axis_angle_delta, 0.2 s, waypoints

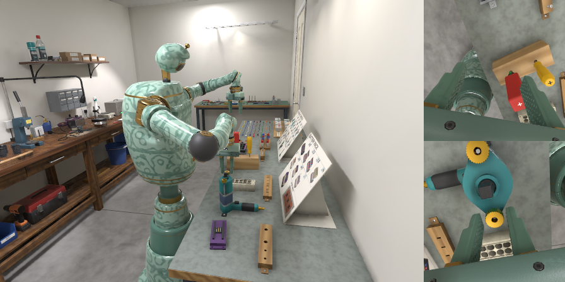R 325 -147 168, 0 -1 -100, -100 7 0, 29. L 335 406 325, 0 -1 -100, 81 -59 0, 68. Base. Camera 419 -1145 613, -15 94 -29, 99 14 -4

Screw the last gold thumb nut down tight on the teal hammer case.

right position: 0.0 0.0 0.0; rotation: 0.02 -0.18 0.98 0.3
left position: 0.0 0.0 0.0
base: 0.0 0.0 0.0
